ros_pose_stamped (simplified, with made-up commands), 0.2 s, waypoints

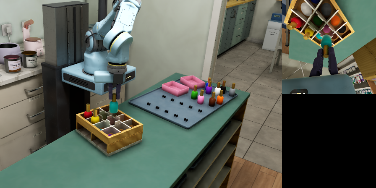R 521 -446 1064, 5 -5 -100, 73 69 0, 14. Base. Camera 1105 -1252 1524, -47 78 -41, 84 54 7
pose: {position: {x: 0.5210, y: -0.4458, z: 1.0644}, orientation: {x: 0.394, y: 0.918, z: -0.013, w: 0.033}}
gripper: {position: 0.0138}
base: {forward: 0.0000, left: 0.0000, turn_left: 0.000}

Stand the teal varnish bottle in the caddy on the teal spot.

pose: {position: {x: 0.5075, y: -0.4897, z: 1.0465}, orientation: {x: 0.410, y: 0.912, z: -0.016, w: 0.034}}
gripper: {position: 0.0000}
base: {forward: 0.0000, left: -0.0005, turn_left: 0.000}
